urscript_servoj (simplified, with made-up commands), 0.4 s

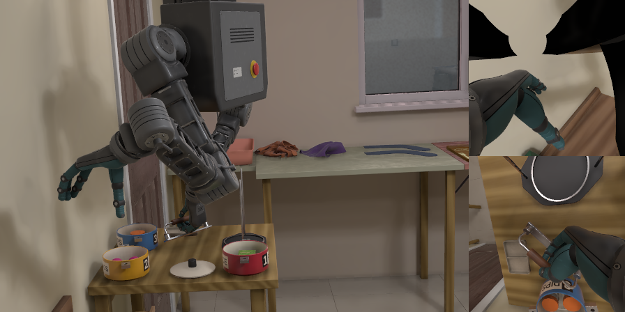R joints 29 45 -106 116 -4 -88 -65, 258 -226 85, 85 -35 -40, -43 -2 -90, 13, tips 15 33 124, 20 63 125, 4 60 125, -13 57 121. L joints -25 -4 111 122 90 -113 -64, 2 541 362, 27 -1 -96, -96 0 -27, 96, tips 15 12 123, 21 -106 124, 4 -106 125, -12 -107 122. Torso joints 567. Base. Camera -773 1516 671, 42 -89 -19, -90 -42 -6
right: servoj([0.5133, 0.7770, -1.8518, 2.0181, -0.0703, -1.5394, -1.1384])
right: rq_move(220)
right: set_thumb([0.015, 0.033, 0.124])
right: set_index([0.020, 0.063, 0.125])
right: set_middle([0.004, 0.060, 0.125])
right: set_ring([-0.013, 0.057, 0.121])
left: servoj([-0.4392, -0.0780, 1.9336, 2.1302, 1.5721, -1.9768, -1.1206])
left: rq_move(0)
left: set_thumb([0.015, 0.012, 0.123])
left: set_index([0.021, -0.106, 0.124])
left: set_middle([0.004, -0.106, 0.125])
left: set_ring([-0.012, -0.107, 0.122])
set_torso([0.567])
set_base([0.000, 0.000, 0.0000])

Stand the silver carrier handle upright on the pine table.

right: servoj([0.4387, 0.6639, -1.9131, 1.8678, -0.3198, -1.6788, -1.0161])
right: rq_move(255)
right: set_thumb([0.015, 0.046, 0.120])
right: set_index([0.020, 0.054, 0.123])
right: set_middle([0.004, 0.055, 0.124])
right: set_ring([-0.012, 0.056, 0.121])
set_base([0.000, 0.000, -0.0004])
